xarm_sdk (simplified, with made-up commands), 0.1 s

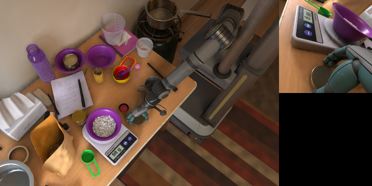R 90 597 15, -19 13 -97, 57 82 0, 65, tips 13 1 105, 18 78 105, 3 80 105. Camera -147 922 1121, 27 -36 -89, -75 -66 4
arm.set_servo_cartesian([90.2, 597.0, 15.0, 180.0, -13.2, 145.0])
arm.set_gripper_position(689)
arm.move_thumb(12.7, 0.9, 104.6)
arm.move_index(18.3, 77.9, 105.4)
arm.move_middle(3.3, 79.8, 105.4)

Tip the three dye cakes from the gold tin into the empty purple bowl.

arm.set_servo_cartesian([90.4, 596.9, 17.5, 180.0, -13.2, 145.0])
arm.set_gripper_position(705)
arm.move_thumb(12.7, -0.1, 104.6)
arm.move_index(18.2, 78.1, 105.4)
arm.move_middle(3.3, 80.8, 105.4)
